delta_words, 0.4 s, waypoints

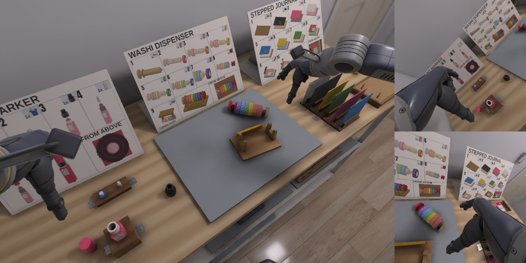R 275 506 585, -26 97 1, 3 0 100, 96, tips 15 -13 123, 24 105 125, 7 106 125, -10 40 66, -21 39 60. L -238 337 175, 0 100 0, 33 0 -94, 72, tips 15 12 123, 15 -105 124, 6 -44 75, -10 -40 67, -22 -38 62. Base. Camera 1507, -3 78 63, 100 3 0

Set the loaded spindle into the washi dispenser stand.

R left 11 down 4 away 3 tipnear 1 cw 1 tipright 3 close 22t500517502i500488501m500487501r500500500l500500500 L right 0 tipaway 0t500500500i500500500m500500500r500500499l501500498 B500500500
